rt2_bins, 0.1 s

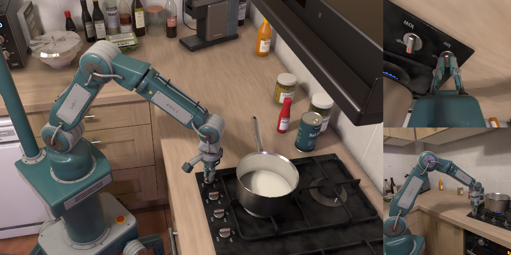R 273 -454 943, 0 0 -100, 4 100 0, 9. Camera -328 -980 1823, 54 54 -65, 71 -70 0

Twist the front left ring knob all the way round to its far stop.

0 128 128 128 128 128 121 255
